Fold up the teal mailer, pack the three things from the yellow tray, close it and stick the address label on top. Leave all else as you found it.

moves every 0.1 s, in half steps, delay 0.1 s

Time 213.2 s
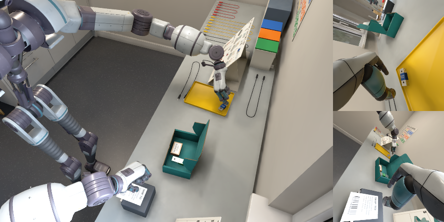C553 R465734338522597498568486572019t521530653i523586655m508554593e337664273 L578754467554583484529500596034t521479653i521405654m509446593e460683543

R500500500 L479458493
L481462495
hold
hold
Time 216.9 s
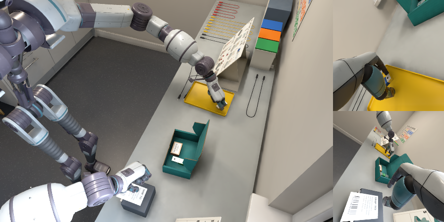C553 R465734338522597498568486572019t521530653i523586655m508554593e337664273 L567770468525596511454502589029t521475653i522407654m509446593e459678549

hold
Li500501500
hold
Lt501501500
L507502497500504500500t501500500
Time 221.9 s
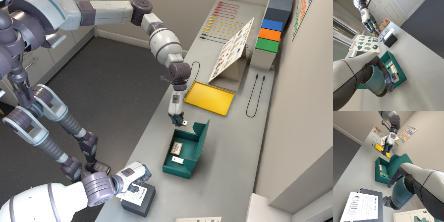C553 R466734338522598498568486572019t521530653i523586655m508554593e337664273 L509746420526596492530500595008t522461652i525422655m509444579e461672549

L481504400e533522423
L489504435
hold
L500496500
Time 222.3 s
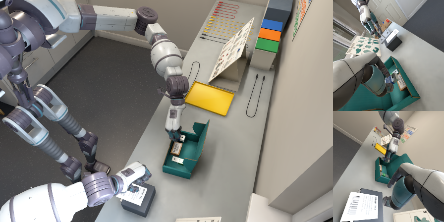C553 R465734337522598498568486572019t521530653i523586655m508554593e337664273 L506748401526596492530500595008t522461652i525421655m509444579e467677535

Lt504479494i502522492
hold
hold
hold
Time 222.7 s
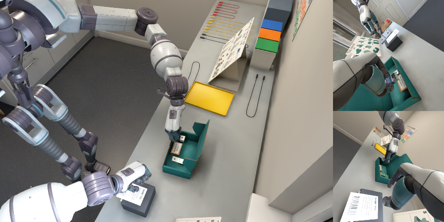C553 R465734338522598498568486572019t521530653i523586655m508554593e337664273 L506747401526596491530500595008t523462653i523422655m509444579e467677535

L502500499
hold
hold
L500498500
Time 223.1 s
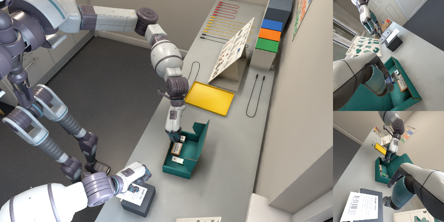C553 R466734338522598498568486572019t521530653i523586655m508554593e337664273 L506747401526596491530500595008t523462653i523422655m509444579e467677535

hold
hold
L534520478
L564546459
L569568458
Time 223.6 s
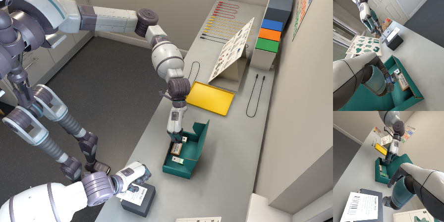C553 R465734338522597498568486572019t521530653i523586655m508554593e337664273 L510750398526596491530500595008t523462653i523422655m509444579e468678533

L550574473
L527568489t501478493e498528466
L510558497e497522477
L506544501e496516485
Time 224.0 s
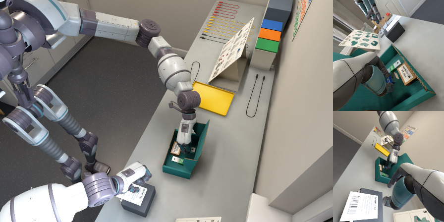C553 R466734337522598498568486572019t521530653i523586655m508554593e337664273 L519764393526596492530500595008t523462653i523422655m509444579e469685521

L500542500
L500534500
L500530500t501483495i503517495
Lt500494499i501506499
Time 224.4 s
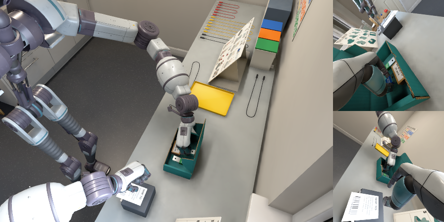C553 R465734338522598498568486572019t521530653i523586655m508554593e337664273 L519770393528596493530499595008t523462653i523422655m509444579e468687519

Lt501500500i500499500
Lt500501500
Li499499500
Lt501501500
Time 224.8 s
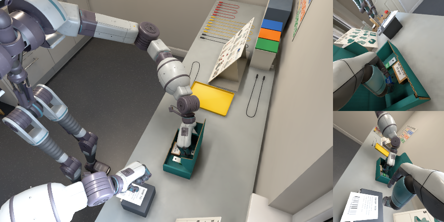C553 R465734338522598498568486572019t521530653i523586655m508554593e337664273 L519770393527596491530500595011t522464653i523420655m509444579e468688519

Lt501503500i500497500
L501502502t500507500i499493500m500501503
Lt500508500i499491500m500503505
Lt500508500i499492500m500502509
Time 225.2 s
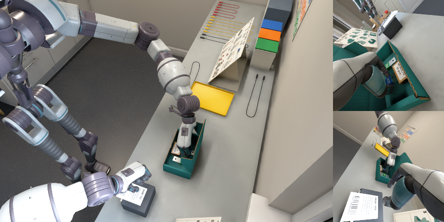C553 R465734338522598498568486572019t521530653i523586655m508554593e337664273 L520770393526596491530500595017t522468653i523416655m509445581e468688519

L500502500t500506500m500501509
Li500501500m500499507
Lt500499500i500502500m500499505
Lt500491499i501507499m500499501
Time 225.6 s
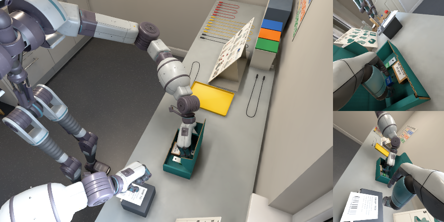C553 R465734338522598498568486572019t521530653i523586655m508554593e337664273 L520770393527596492530500595025t521474653i522411655m509447591e468688519

Lt501484497i502513497m500500497
Lt501481496i502516496
Lt499505501i499496501m500500502
Lt499510502i499492502m500500503
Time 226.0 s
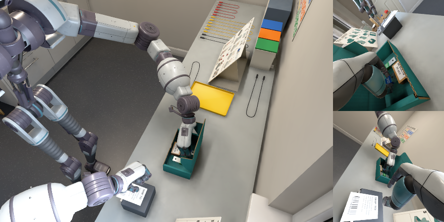C553 R465734338522598498568486572019t521530653i523586655m508554593e337664273 L520770393527596492530500595008t522462651i523420653m509446589e468688519

Lt499514502i498489502
Lt500507501i499493501m500499501
Lt500502500i499495500
hold
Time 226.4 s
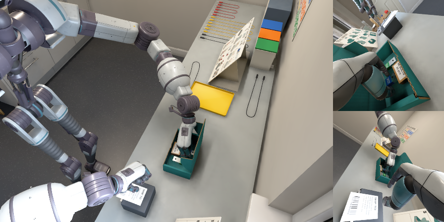C553 R465734338522597498568486572019t521530653i523586655m508554593e337664273 L520770393527596491530500595026t521475653i522410655m509446592e468688519

L497492500
L494474502t501499500i500501500
L482448507499502496500i500502500
L463428514497506490500i500502500
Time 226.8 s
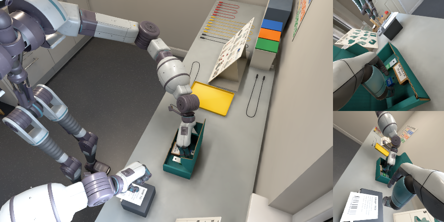C553 R466734337522598498568486572019t521530653i523586655m508554593e337664273 L519767393527596492530500595026t521474653i522409655m509446593e468687520

L450420530493506491500i500502500e492462570
L453422553492504496500e483460585
L472434574491500502500t500499500i500502500e474462590
L493448585491496507500t500495499i501505499m500500499e469468586
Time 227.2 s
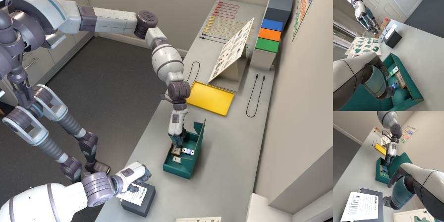C553 R465734338522598498568486572019t521530653i523586655m508554593e337664273 L510752401532594487533502594025t522473653i522411655m509446593e466680533

L517466592492492512500t500499500i500501500m499500500e466474579
L535482598494488515500e465480569
L547486601494486515500m500500501e467480562
L548490602494486515500e468482556
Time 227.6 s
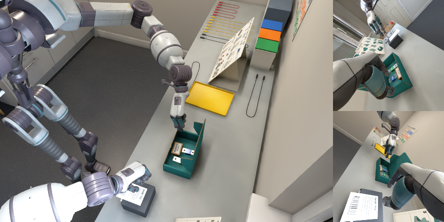C553 R466734338522597498568486572019t521530653i523586655m508554593e337664273 L513745419526595483526510596022t521472653i522412655m508446593e460674549

L538494580494488512500
L521494542
hold
L500502497
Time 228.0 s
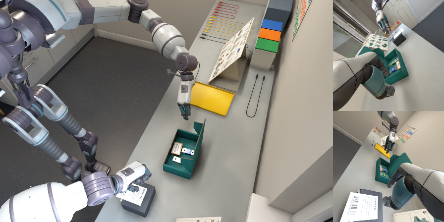C553 R465734338522597498568486572019t521530653i523586655m508554593e337664273 L519744432521596481520515597023t521472653i522412655m509446593e454672558

hold
L499500496t500501500i500499500
L490504478502504503500t500505500i499495500
L481506457505506506500t500508500i499492500
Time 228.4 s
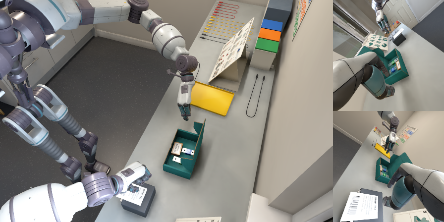C553 R466734338522598498568486572019t521530653i523586655m508554593e337664273 L519744432521596482520514597024t521473653i522411655m509446593e455672558

L475508440506508508500t500511500i499490500
L474506439506508508500t500511500i500489500
L474506439506508508500t500511500i500489500e530506451
L474506442506508508500t500510500i500490500
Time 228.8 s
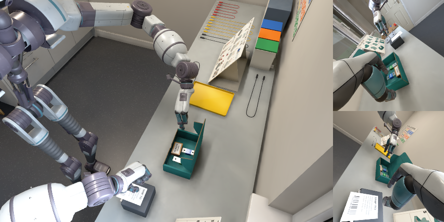C553 R466734337522598498568486572019t521530653i523586655m508554593e337664273 L514745420514598485524511596043t521485653i521398655m509446593e459675550

L475506440506508508500
L475510443507508509500
L479514448506506508500
L485518456506504508500
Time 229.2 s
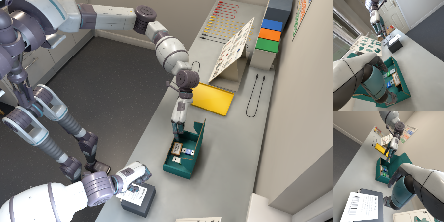C553 R465734338522598498568486572019t521530653i523586655m508554593e337664273 L509747409508599489529508595055t521493653i521391655m509446593e465677539

L488526463507504509500
L492526468507502509500
L491528469507502509500e513508456
L491530469506502508500e513508456
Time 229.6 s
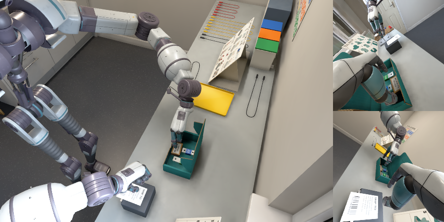C553 R466734338522598498568486572019t521530653i523586655m508554593e337664273 L506752402501600494531506595055t521493653i521390655m509446593e468680529

L493532475505502506500
L493540485504502505500
L498542494
L497546500
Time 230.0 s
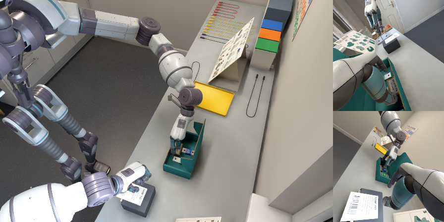C553 R466734337522598498568486572019t521530653i523586655m508554593e337664273 L504759397497600497532504595055t521493653i521390655m509446593e470683522

L498546501
L497542500
L498528501
L500512500
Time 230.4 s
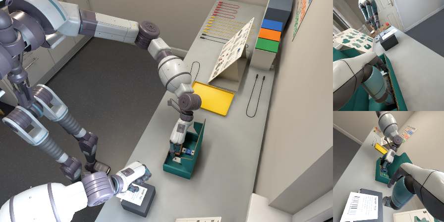C553 R466734338522598498568486572019t521530653i523586655m508554593e337664273 L504768397497600497532504595055t521493653i521390655m509446593e469687520

hold
L500506500t500497500
Lt500494500i500503500
Lt500491500i500507500
Lt500490500i500510500
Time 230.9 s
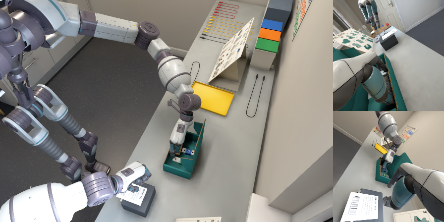C553 R465734338522598498568486572019t521530653i523586655m508554593e337664273 L504768397497600496532505595052t521491653i521391655m509446593e468688520

L500506503503498500500t500501500i500511500
Lt500502500i500506500
Lt500497500i501503500m500500499
Lt500489499i501507500m500500496
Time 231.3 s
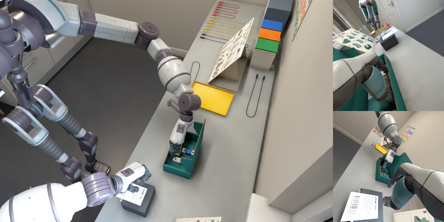C553 R465734338522597498568486572019t521530653i523586655m508554593e337664273 L504767397497600496531505595045t521487653i521396655m509446593e468688520

Lt501485499i502513500
Lt501487499i502514500m500500496
L501506502t500494500i501511500m500500496
L506506501t500497500i501507500m500500496
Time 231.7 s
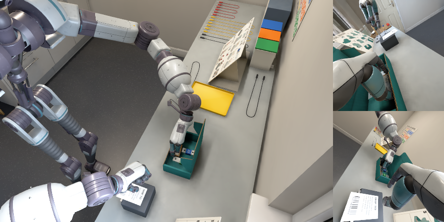C553 R465734338522597498568486572019t521530653i523586655m508554593e337664273 L504767397497600496531505595037t522479653i521397655m509445589e468688520

L507504499m500500497
L510506500502502499500i500506500m500500499e507492489
L509506498502506499500e506494488
L512506498502506499500
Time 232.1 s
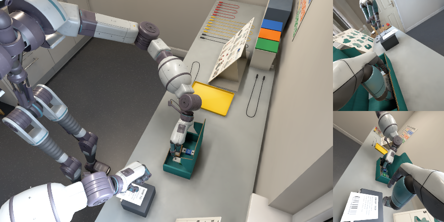C553 R465734338522597498568486572019t521530653i523586655m508554593e337664273 L505767397496600496532505595038t522480653i522397655m509445585e468688519

L509508498503504500500t500497500i500504500m500500501
Lt500499500i500501500m500500501
Lt499500500i500499500m500500499
L504508499503500498500t499501500m500500499
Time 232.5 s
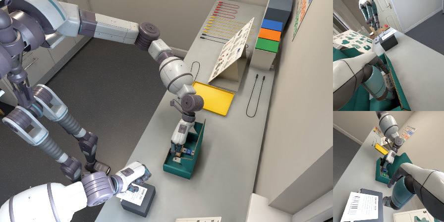C553 R465734338522597498568486572019t521530653i523586655m508554593e337664273 L506767397496600496535505593039t523481654i522398655m509445586e469688517

Li500498500
Lt500502500
Lt499503500i499496500
Lt500509500i499491500m500500503
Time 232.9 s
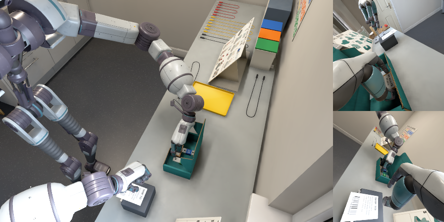C553 R465734338522597498568486572019t521530653i523586655m508554593e337664273 L506767397496600496536505593041t522482654i523396655m509445585e469688517

Lt499510500i498489500m500500505
Li498490500m500500506
Li499494499m500500505
Li499497499
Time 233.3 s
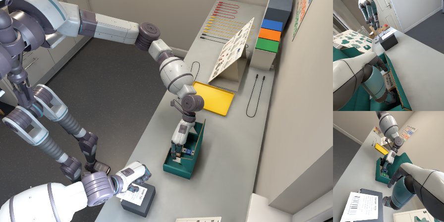C553 R465734338522598498568486572019t521530653i523586655m508554593e337664273 L506768397496600496536505593056t521492654i521385655m509446590e469688517

L500504500i500499499
Li500501500
hold
Li500502501
Li500503501
Li500504501
Li501504500
Li501504500
Li501505500
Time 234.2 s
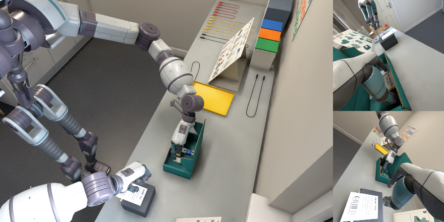C553 R465734338522597498568486572019t521530653i523586655m508554593e337664273 L506768396497600496535505593057t521493654i521385654m509446592e469688517

hold
Li501505501
L501494502i501505501
L503478500i501506501
R518490519500504500500 L504464499i500504500
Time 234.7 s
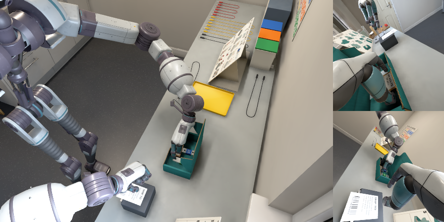C553 R465734338522598498568486572019t521530653i523586655m508554593e337664273 L506767397497600497535504593055t521493654i522390655m509446592e469688517

R542472549502512499500 L503456500t501501500i500499500
R563460575503518498500 L499458506498500497500t500498500i499501500
R571458582503520498500 L502458512492498493500t500494500i499505500
R571460582503520498500e586516524 L502456516488496489500t500491500i500509500e495478548
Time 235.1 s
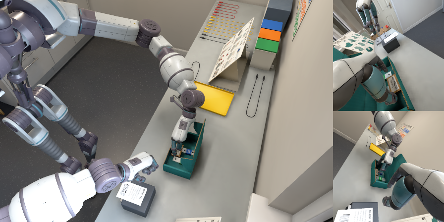C553 R474728348523597498574484566019t521530653i523586655m508554593e345666275 L507758397499600496535504593053t521492654i521392655m509446592e470684519

R568460579503520498500 L501456517487496487500t500490500i500510500
R568456579503520498500 L502460522487496487500t500490500i500510500
R568458579502520496500 L502470529488496489500t500491500i501510500
R569460580502520496500e592516544 L510482538488496492500t500491500i500506500
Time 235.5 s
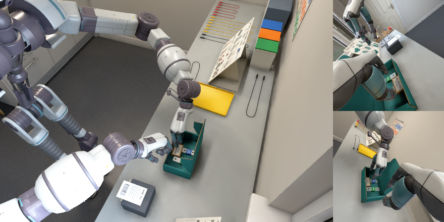C553 R490719365523597497583482553019t521530653i523586655m508554593e367670282 L507750401509599487533510594032t521478654i521406655m509446592e467680532

R569460580502520496500 L517492547488496494500t500498500i501506500
R567460574503520498500 L521502555488494497500t500497500
R561468564503522498500 L521506558488494497500t500499499i500504499
R556472545505528496500 L519504556489496496500t501493499i501507499m500500498
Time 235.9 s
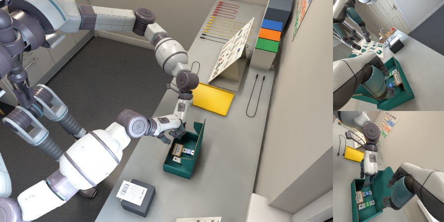C553 R502712379524597496588480542019t521530653i523586655m508554593e380672290 L511749410512597480530516594025t521474654i522411655m509446592e463680540

R550478524505532496500 L520502553488496494500t500499500i500499500m500500501e473498547
R545486508506536495500e540516534 L519506549489496496500i500498500
R541490500506538495500 L518512542490496497500
R543492499506538495500 L515518532
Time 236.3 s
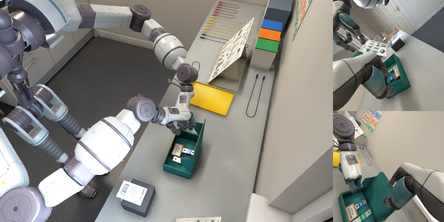C553 R512707383525597495595477520019t521530653i523586655m508554593e392675299 L515749420516595473528522593023t521472653i523412654m509446593e457680549

R544492498506538495500 L511526520
R543492499506540495500 L507530509
R542492498505540496500 L502532503500498500500
R542490498505538496500e543504545 L500528500
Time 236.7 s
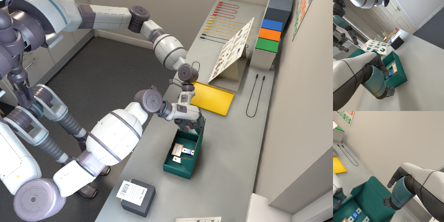C553 R520705383526596494596474493019t521530653i523586655m508554593e399679307 L517754423516594471528524593023t521472653i523412654m509446593e455683551

R542488498505538496500e543500545 L500526500
R532492498505530496500 L500520500
R516498500
R504502499499504498500
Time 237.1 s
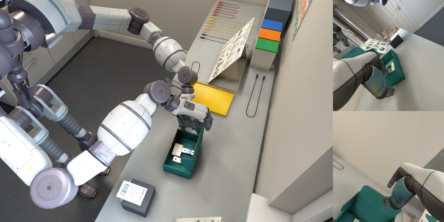C553 R527703383526596493592473470019t521530653i523586655m508554593e407680315 L517758423516594470527525593024t521472653i522411654m509446593e454685550

hold
Li500502501
hold
hold
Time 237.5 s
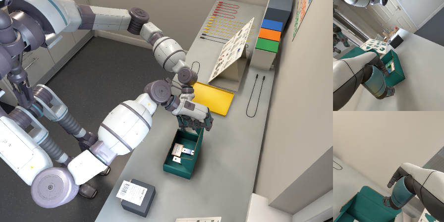C553 R527704383526596492591472470019t521530653i523586655m508554593e407681316 L517758423516594470527525593024t521473653i522411655m509446593e454685550

R504500499 Li500502500
hold
Li500503500
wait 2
R502506499 Li500503499
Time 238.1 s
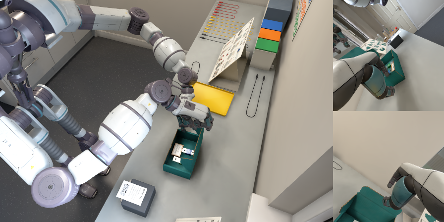C553 R528704383526596491591472470019t521530653i523586655m508554593e408681316 L517758423516594470527525593024t521473653i522411655m509446593e454685550

R502526499498500497500 L500512500
R498550497498500494500 L500516500
R496566498498500491500e478536497 L500518500
R496564495498500491500e478532495 L500518500
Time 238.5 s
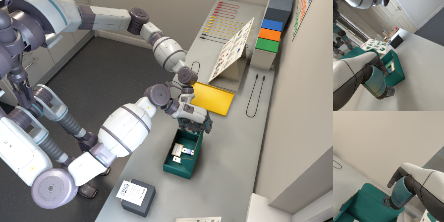C553 R527710383529595490591470470019t521530653i523586655m508554593e406683316 L517758423516594470527525593024t521473653i522411654m509446593e454685550

R500542497498500494500
R502518499
hold
Rt500501500i500496499
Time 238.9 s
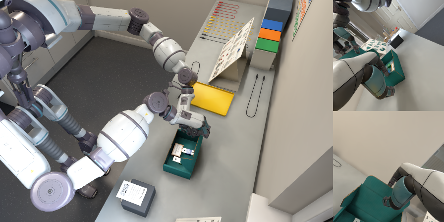C553 R527717382532594489589466470019t521530653i523586655m508554593e403688316 L517758423516594469527526593024t521473653i522411654m509446593e454686550

Rt500504500i501493499
hold
Rt500504500i500496500 Li500504500
Rt500503500i500497500
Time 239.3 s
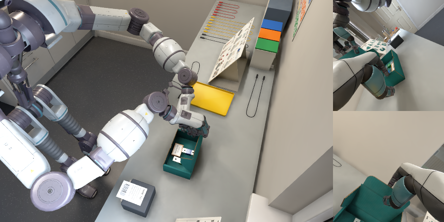C553 R527717382532594489589466470013t522534653i524580654m508554593e403688316 L517758423516594469527526593024t521473653i522411654m509446593e454686550

Rt500503500
Rt499504500i500497500
Ri500497500
Rt500504500i500497500 Li501505501
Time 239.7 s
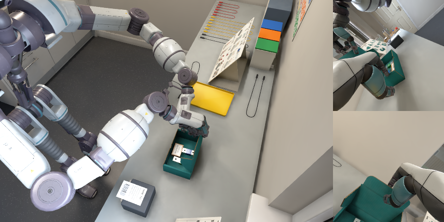C553 R527717382532594489589466470007t521538653i524577654m508554593e403688316 L517758423516594469527526593024t521473653i522411655m509446593e454686550

Rt500504500i500497500
Rt500504500i500497500
Rt500504500i500497500
Rt500504500i500496500 Li501504499
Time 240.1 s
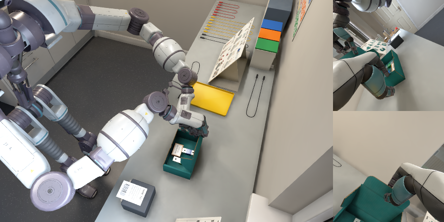C553 R527716382532594489589466470001t521542653i524573655m508554593e403688316 L517758423516594469527526593023t521473653i522412656m509446593e454686550

Rt500504500
Rt500504500i500496500
Rt500504500i501496500
Rt500504500i501496500
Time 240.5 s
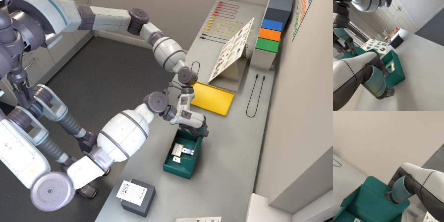C553 R527717382532594489589466470000t521547653i524569655m508554593e403688316 L517758423516594469527526593023t521473653i522412655m509446593e454686550

Rt500503499i500497499m500500499
Rt501506497i501494497m500500497
Rt501510496i502490496m500499496
R503502500498500497500m500500496 L500518503
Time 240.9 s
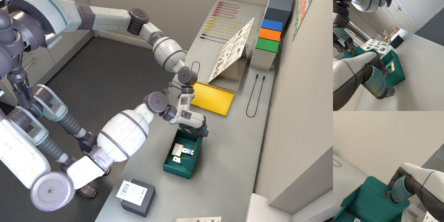C553 R527717382532594489589466470000t522548653i525568654m508554591e403688316 L517758423516594469527526593023t521473653i522412655m509446593e454686550

R500502500494500487500m500500496
R498504501492500473500i501492497m500500496 Li501503500
R497506502489500468500m500500496
R497508502488498463500m500500496
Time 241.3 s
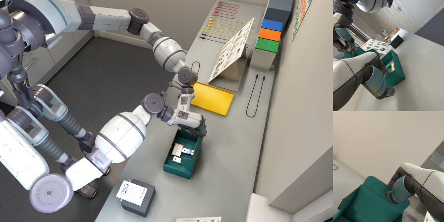C553 R527717382543589486585455472000t522548653i525568654m508554586e401690315 L517758423516594469527526593024t521473653i522412655m509446593e454686550

R498512501488498463500e470534498
R500516500488500463500t501509497i501491497m500500496e473534501 Li501504499
R500522500488500463500e475538507
R498530501487500464500
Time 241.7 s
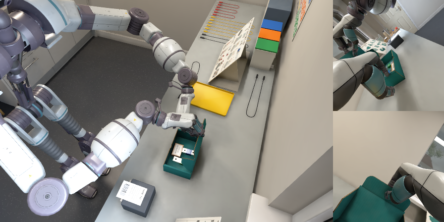C553 R527717382563575479571434476000t521548652i524569655m508554581e396697315 L517758423516594469527526593024t521473653i522411654m509446593e454686550

R498540501487500464500t502508498m500502498
R500550500488500466500
R500558500490500472500e479542519
R501554502493500478500t501502499i502491497e488532517 Li501505500
